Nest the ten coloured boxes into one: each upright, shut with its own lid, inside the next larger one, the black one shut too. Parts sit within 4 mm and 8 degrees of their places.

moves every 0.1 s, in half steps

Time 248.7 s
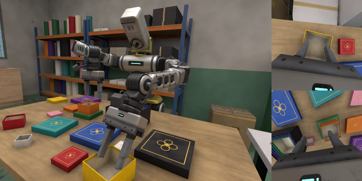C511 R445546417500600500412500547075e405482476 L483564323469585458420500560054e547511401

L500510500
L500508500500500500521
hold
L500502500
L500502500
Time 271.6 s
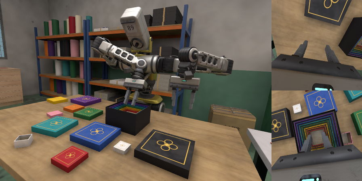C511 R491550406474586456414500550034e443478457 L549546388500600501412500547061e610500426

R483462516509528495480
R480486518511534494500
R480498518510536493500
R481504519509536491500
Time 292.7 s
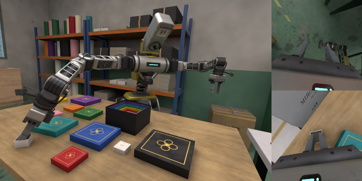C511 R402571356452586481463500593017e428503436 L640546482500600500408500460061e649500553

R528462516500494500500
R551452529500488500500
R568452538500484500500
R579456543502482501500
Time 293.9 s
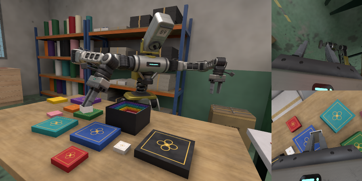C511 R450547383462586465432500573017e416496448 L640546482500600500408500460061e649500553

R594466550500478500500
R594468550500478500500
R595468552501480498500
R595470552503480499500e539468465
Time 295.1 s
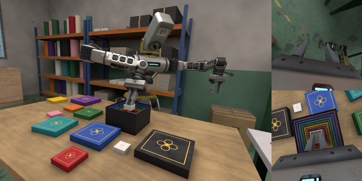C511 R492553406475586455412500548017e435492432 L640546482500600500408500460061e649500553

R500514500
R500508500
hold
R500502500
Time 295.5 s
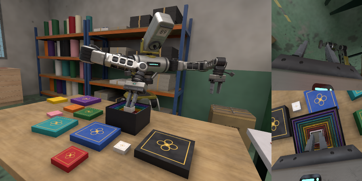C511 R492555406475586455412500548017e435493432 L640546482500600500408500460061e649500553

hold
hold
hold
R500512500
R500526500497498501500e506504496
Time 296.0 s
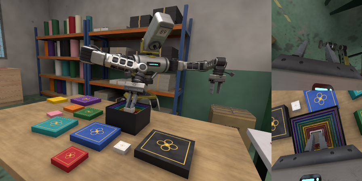C511 R492556406476586455412500548017e435494432 L640546482500600500408500460061e649500554

R500538500e504508495
R500540500e504512495
R500534500
R500522500
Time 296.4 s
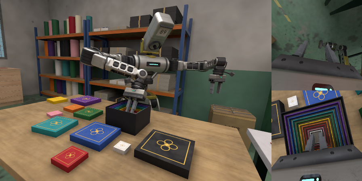C511 R492564406475585454412500547017e436496430 L640546482500600500408500460061e649500553

R500512500
R500506500
R500504500
hold
hold
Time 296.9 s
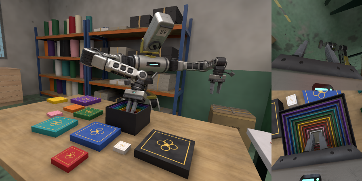C511 R492565406476585454412500547017e437497430 L640546482500600500408500460061e649500553

R500500500500500500492
R500500500500500500492
R500500500500500500494
hold
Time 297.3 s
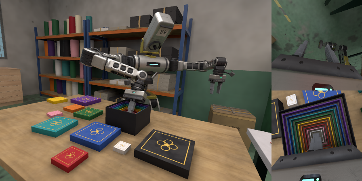C511 R492565406476585454412500547000e437497430 L640546482500600500408500460061e649500553

hold
hold
R500494500
R500484500
R500466500
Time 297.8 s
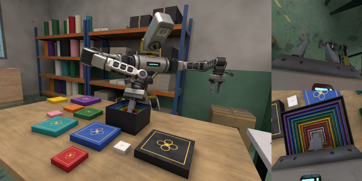C511 R492563406476585454412500547000e436496430 L640546482500600500408500460061e649500553

R500446500
R500432500
R500428500
R500438500
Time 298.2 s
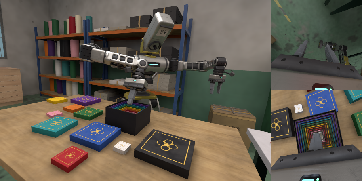C511 R492551406476585454412500547000e434491432 L640546482500600500408500460061e649500553

R500458500
R500478500
hold
R500498500
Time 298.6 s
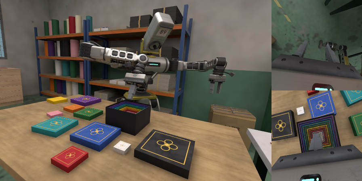C511 R492544406476585454412500547000e434489433 L640546482500600500408500460061e649500553

hold
hold
B500500497
B500500490
B500500481
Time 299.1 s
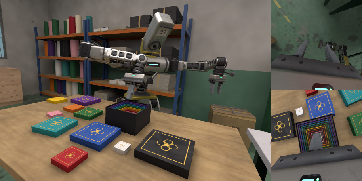C511 R490544407475585454413500549000e433489434 L640546480500600500408500462061e649500552

B500500470
R498500499 L499500497 B500500460
B500500450
B500500442
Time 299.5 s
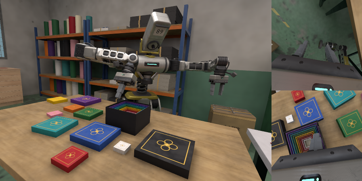C511 R474544411469585458420500559000e422489444 L632546465500600500403500474061e651500537

B500500436
R498500501 B500500430
B500500425
L498500500 B500500422
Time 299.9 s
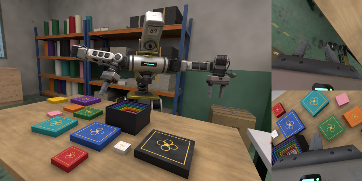C511 R453544422462585464432500573000e407489467 L619546445500600500400500492061e650500510

R500500500500502500500 B500500420
B500500419
B500500420
B500500423
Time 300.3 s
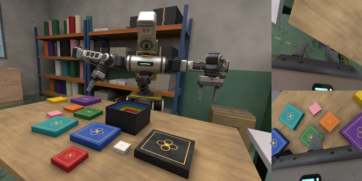C511 R427544444454585476455500589000e396489495 L592546422500600500402500519061e642500479

B500500427
B500500432
B500500438
B500500446
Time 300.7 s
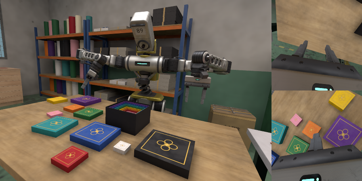C511 R412544464450585486473500596000e391489522 L570546409500600500408500538061e629500455

R502500499 B500500454
L502500499 B500500463
R501500497 B500500473
L503500501 B500500484
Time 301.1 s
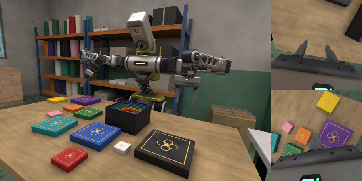C511 R406544475448585491483500599000e391489536 L558546405500600500412500547061e620500443

R501500497500498500500 L503500501 B502500494
B511500499
B526500500
B538500500
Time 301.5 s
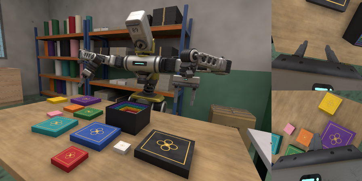C511 R403544469448585490483501598000e389489533 L554545399500600500412500548061e617500438

B542500500
B535500500
B519500500
hold
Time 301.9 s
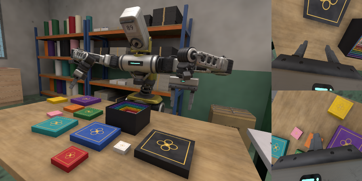C511 R397545457449585491483500598000e382489520 L548546387500600501412500548061e610500425

hold
hold
hold
hold
hold
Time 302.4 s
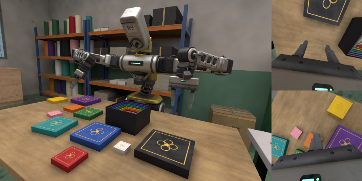C511 R397544458449585491483500598000e383489521 L549546388500600500412500548061e610500426

L490502494
L476506486
L457512476
L440516465
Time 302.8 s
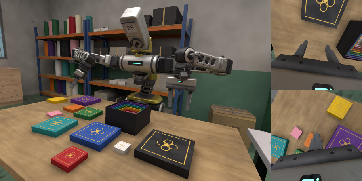C511 R397544458448585491483500598000e383489521 L544547386500600500412500548061e606500421

L423518455
L412520452
L410522451
L411522450498498501500
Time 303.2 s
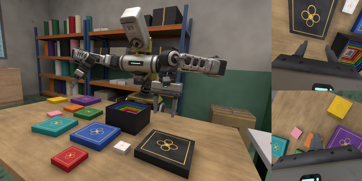C511 R397544458448585491483500598000e383489521 L528551377500600501412500548061e589502409

L411522450e409504458
L411522450e406500465
L410522449
L411524450
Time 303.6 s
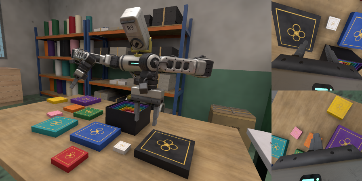C511 R397544458448585491483500598000e383489521 L507556365500600501412500547061e569503401

L418530454
L428534460497500499500
L447534470
L466530480
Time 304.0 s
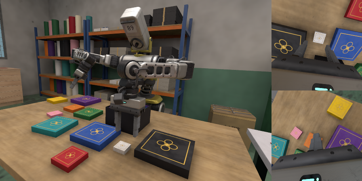C511 R397544458448585491483500598000e383489521 L492562358500600500412500547061e549506400

L487524489
L495516496
L499508498
L499506498
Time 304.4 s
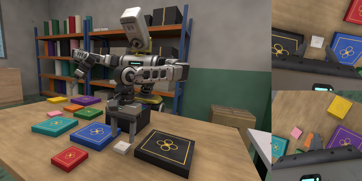C511 R397544458449585491483500598000e383489521 L489567356500600500412500547061e546508400

hold
L500502500
hold
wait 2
L500510500500498500500
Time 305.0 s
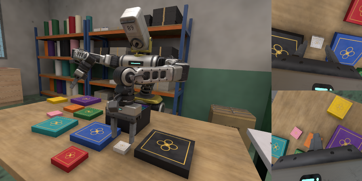C511 R397544458449585491483500598000e383489521 L489567355500600500412500547061e546508400

L500518500
L500524500
L500524500
L501520502
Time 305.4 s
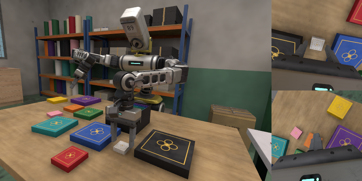C511 R397544458449585491483500598000e383489521 L489572355500600500411500546061e545510401

L500514500
L500508500
L500506500
hold
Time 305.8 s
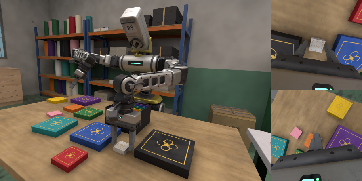C511 R397544458449585491483500598000e383489521 L489574356500600500411500546061e545511401

hold
L500500500501500502480
hold
hold
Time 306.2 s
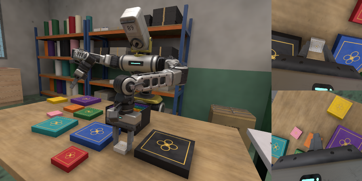C511 R397544458449585491483500598000e383489521 L489574356499600500411500546045e545512401

hold
L500496500
L500486500499500498495
L500470500
L500446504500500500500e509468495
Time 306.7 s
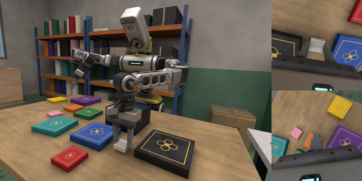C511 R397544458449585491483500598000e383489521 L489571356500600499411500546045e546510401

L501424511
L502414524
L502416542
L503428564
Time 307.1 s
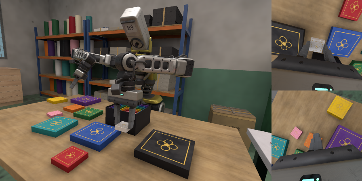C511 R397544458449585491483500598000e383489521 L490554361500600499411500546045e551502400

L504444582
L505464597e542482502
L506480606
L507492613
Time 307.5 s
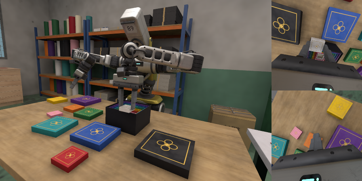C511 R397545458449585491483500598000e383490521 L491545381500600499411501546045e560498400

L507498613503502501500
L506508611
L504518600
L503536564
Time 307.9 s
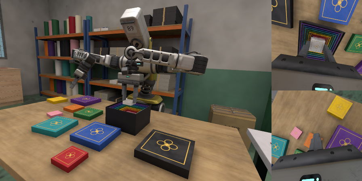C511 R397544458449585491483500598000e383490521 L492546403500600499412500547045e564500400

L500552525
L500548504
L500530500e498508501
L500516500
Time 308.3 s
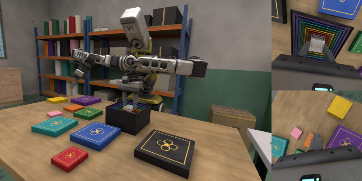C511 R397544458449585491483500598000e383490521 L493555407500600500412500547045e565504401

L498510501
hold
hold
L500500500
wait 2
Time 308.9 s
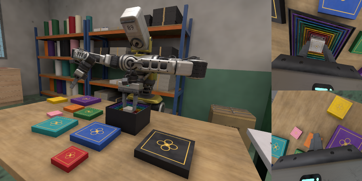C511 R397544458449585491483500598000e383489521 L492557407500600500412500547045e565504401

L500510500
L499518498500502500500
L499520498
L500516500
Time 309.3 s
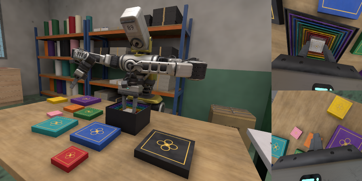C511 R397544458449585491483500598000e383489521 L492560407500600500412500548045e565505401

L501510502
L500506500
hold
hold
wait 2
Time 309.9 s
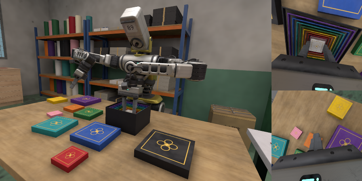C511 R397544458449585491483500598000e383489521 L492561407500600500412500548045e565506401

L500500500500500500510
L500500500500500500506
hold
hold
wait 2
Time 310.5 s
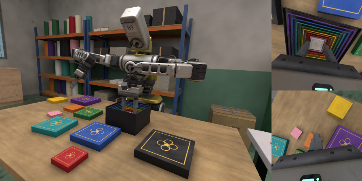C511 R397544458449585491483500598000e383489521 L492561407500600500412500548051e565506401

R499504494501496497540 L500488500
R497508486502492495540 L502472499
R495514473503486489540 L505446497
R495520462503478485540 L518430495
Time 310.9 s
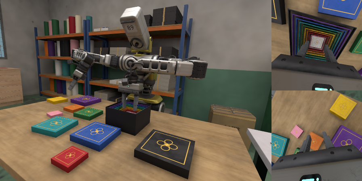C511 R397546455453587489477500597040e382490521 L493555406500600500412500548051e565504401

R495524453506474481535 L551444486
R493526449507472480500 L585470476
R494526447507470480500 L603488471e598490529
R493526449507470480500 L606494472
